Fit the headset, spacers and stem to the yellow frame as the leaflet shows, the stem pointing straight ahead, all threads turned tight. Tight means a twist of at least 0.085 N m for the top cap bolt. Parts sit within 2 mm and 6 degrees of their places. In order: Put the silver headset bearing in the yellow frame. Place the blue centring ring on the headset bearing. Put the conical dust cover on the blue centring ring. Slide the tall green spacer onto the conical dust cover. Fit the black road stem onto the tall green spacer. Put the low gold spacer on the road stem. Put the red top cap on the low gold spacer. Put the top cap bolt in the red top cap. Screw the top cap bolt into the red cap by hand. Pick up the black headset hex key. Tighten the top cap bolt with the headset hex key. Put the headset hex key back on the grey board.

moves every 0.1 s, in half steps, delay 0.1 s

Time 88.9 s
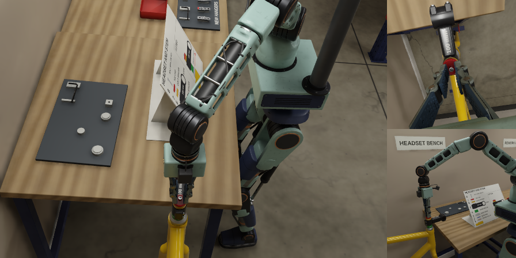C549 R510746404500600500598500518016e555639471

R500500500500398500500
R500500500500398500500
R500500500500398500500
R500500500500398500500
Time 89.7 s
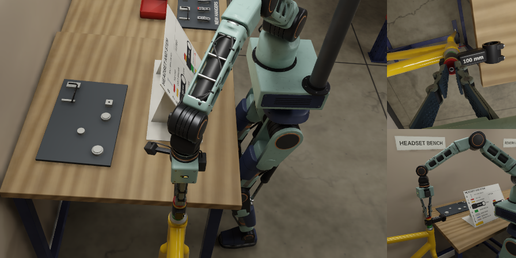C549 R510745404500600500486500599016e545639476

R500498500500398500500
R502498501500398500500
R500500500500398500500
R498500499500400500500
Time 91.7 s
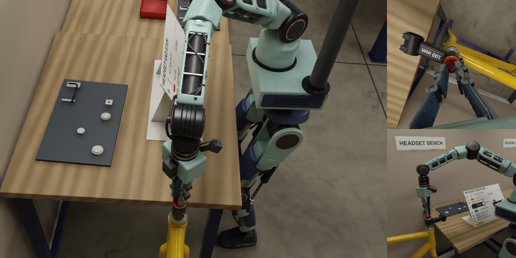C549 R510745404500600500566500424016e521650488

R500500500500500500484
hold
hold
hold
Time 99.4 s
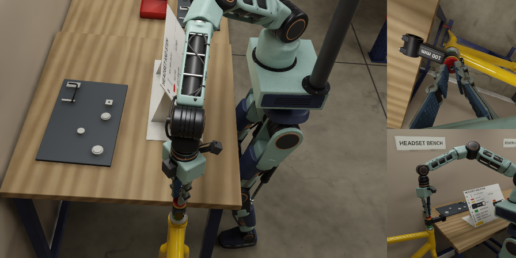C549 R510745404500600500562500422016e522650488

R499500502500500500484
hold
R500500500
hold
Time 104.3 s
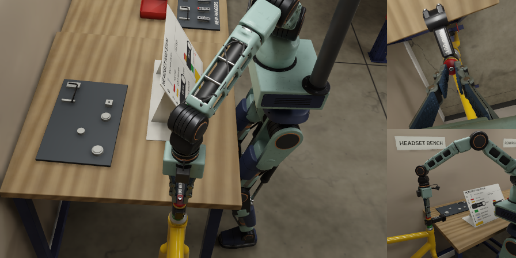C549 R510745404500600500600500504016e556639470

R500500500500398500500e470498519
R500500500500398500500
R498500501500398500500
R500500500500398500500
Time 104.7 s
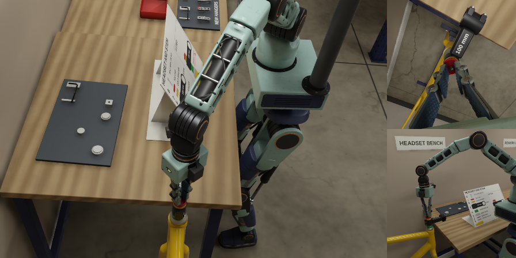C549 R510745404499600500568500574016e550639474

R500500500500398500500
R500500500500398500500
R500500500501396498500
R500500500501396498500
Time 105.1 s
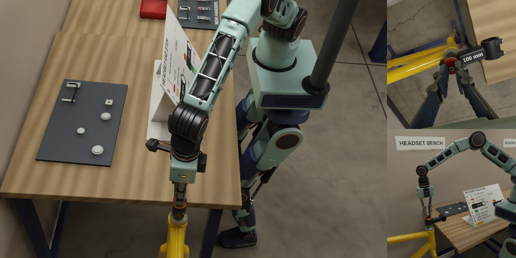C549 R510745404499600500497500600016e545639476

R500500500500398500500
R500500500500398500500
R500500500500398500500
R498500499500400500500
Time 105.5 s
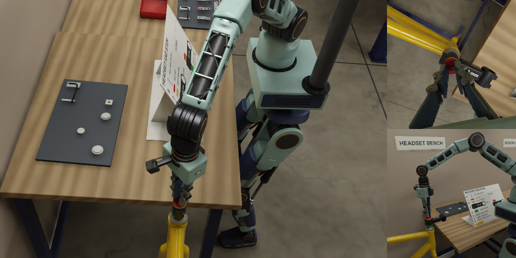C549 R510745404500600500426500568016e540640479

R500500500500396500500
R500500500500398500500
R499500502500398500500
R500500500500398500500
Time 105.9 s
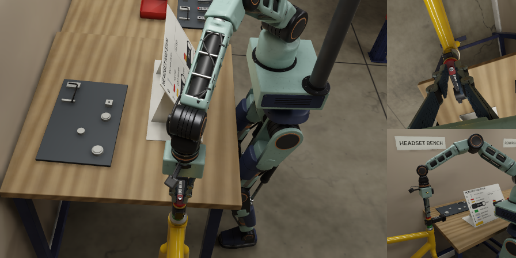C549 R510745404500600500400500497016e535642482

R500500500500398500500
R498500499500398500500
R498500499500398500500
R500500500500396500500
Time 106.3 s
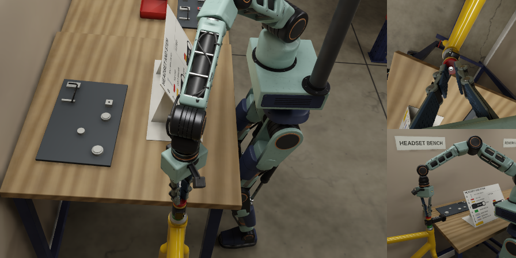C549 R510745404500600500431500428016e530644484

R500500500500398500500
R500500500500398500500
R500500500500398500500e473518513
R499500502500400500500
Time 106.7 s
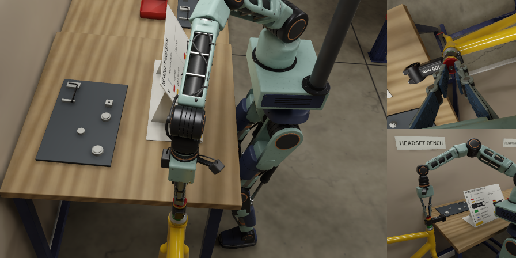C549 R510745404500600500493500400016e525647486

R498500501500406500500
R500500500500440500500
hold
hold
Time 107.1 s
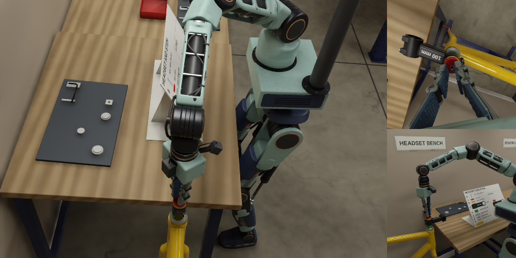C549 R510745404500600500562500421016e521650488

R500502500500500500484
hold
R500500500
hold
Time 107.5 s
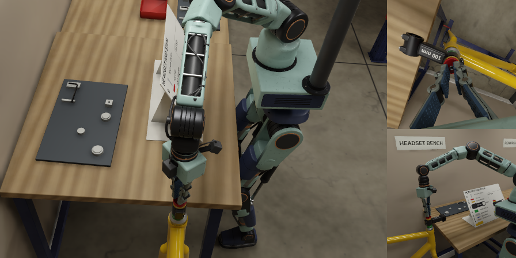C549 R510745404500600500563500422011e521650488

hold
hold
R498498501500508500500
R498498501500544500500
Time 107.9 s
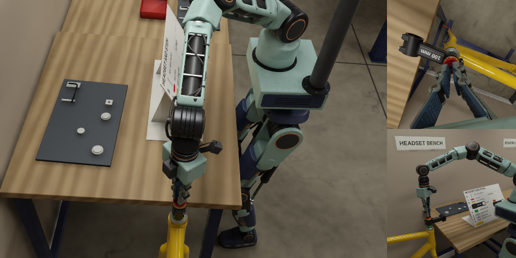C549 R510745404500600500563500422008e521650488

R499500502500582500500
R499500502500602500500
R500500500500604500500
R500500500500604500500
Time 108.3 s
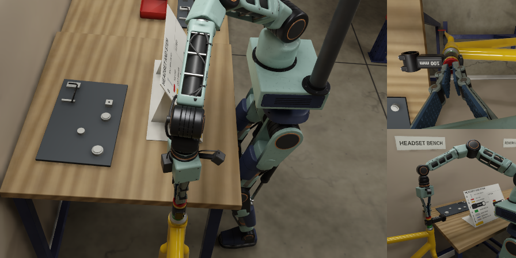C549 R510745404500600500526500403008e524648487

R500500500502602501500
R500500500502602501500
R501500498500602500500
R501500498500602500500
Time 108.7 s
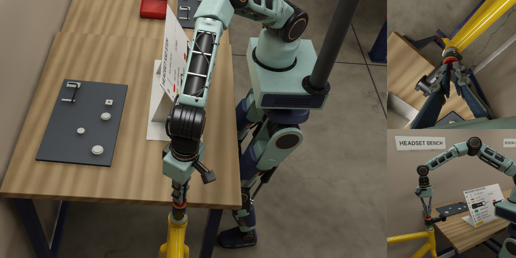C549 R510745404500600500441500419008e529644485

R499500498500600500500
R499500498500602500500
R499500498500604500500
R499500498500602500500
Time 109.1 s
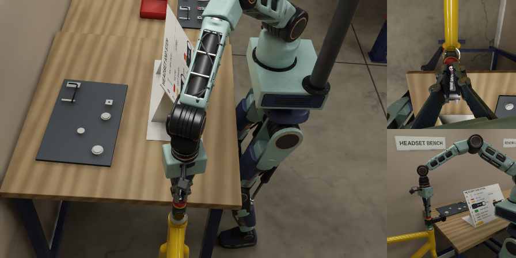C549 R510745404500600500401500484008e534642482

R499500498500602500500e517494492
R499500498499602502500
R499500498499602502500
R497500497500604500500
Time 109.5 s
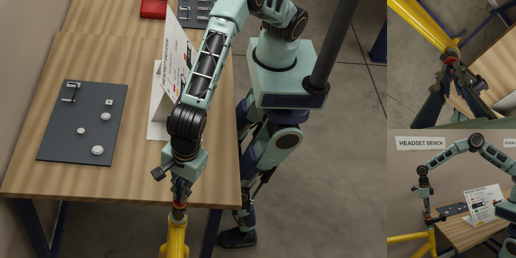C549 R510745404500600500418500558008e539640480

R497500497500604500500
R497500497500602500500
R496502499499602502500
R498502499499604502500
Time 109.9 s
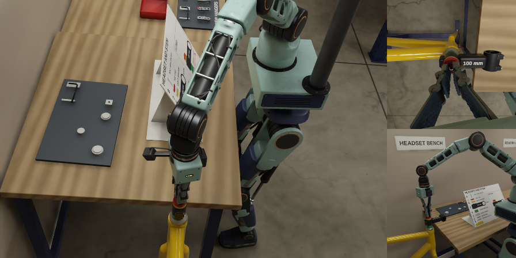C549 R510745404501600500483500598008e544639477

R498502499502602501500
R498502499502602501500
R498502501500604500500
R498502501500604500500
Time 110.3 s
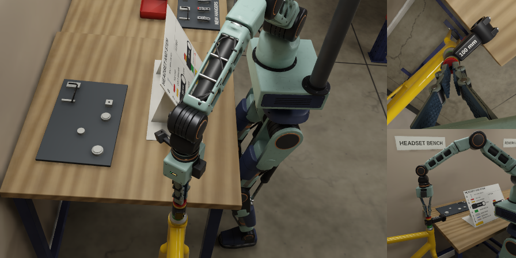C549 R510745404501600500557500582008e549639474

R499502502502602501500
R499502502502602501500
R499502502502602501500
R499502502502604501500
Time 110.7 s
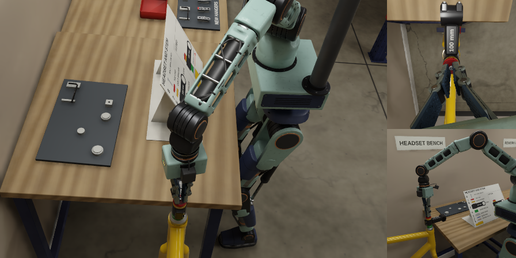C549 R510745404500600499598500518008e554639471

R501502502502596499510
R501502502502558499508
R501502502502520501500
R501500498
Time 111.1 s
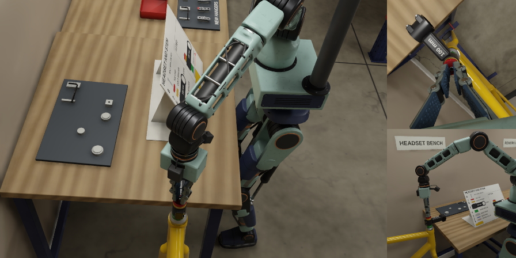C549 R510745404501600500589499455015e558640469

hold
hold
hold
R500500500500456500500
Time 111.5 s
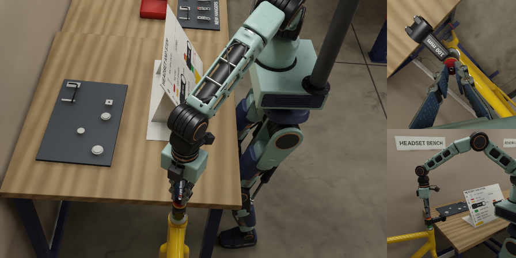C549 R510745404500600500589500454016e558640468

R500500500500414500500
R498498499500398500500
R500498500498398499500
R500500500498398499500
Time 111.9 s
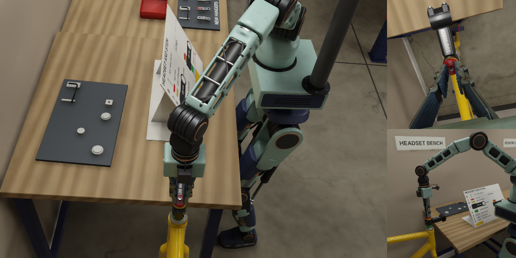C549 R510745404500600500599500514016e555640470

R499500502500398500500
R500500500500398500500
R500500500500398500500
R500500500500398500500
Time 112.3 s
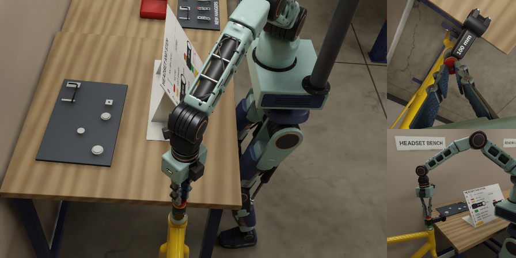C549 R510745404500600500568500573016e550639473

R500500500500396500500
R500500500500396500500
R500500500500398500500
R500500500500398500500
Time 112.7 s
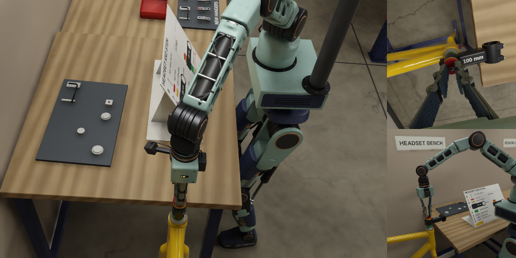C549 R510745404500600500488500599016e545639476

R500500500500396500500
R499500502500398500500
R500500500500398500500
R498500499500398500500e470510517
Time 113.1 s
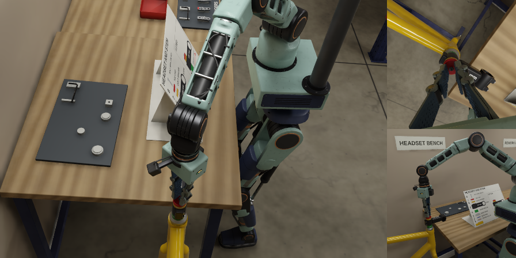C549 R510745404500600500421500561016e540640479

R498500499500398500500
R498500499500396500500
R500500500500398500500
R500500500500398500500
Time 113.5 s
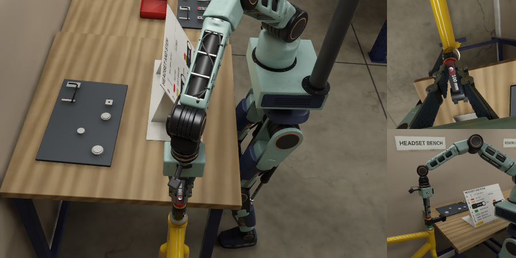C549 R510745404500600500401500488016e534642482

R500500500500396500500
R500500500500398500500
R499500502500398500500
R500498500500396500500
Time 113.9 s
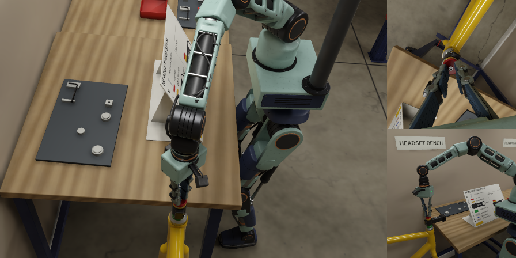C549 R510745404500600500439500421016e530644484

R500500500500398500500
R498500499499398502500
R500500500499396502500
R500500500500398500500
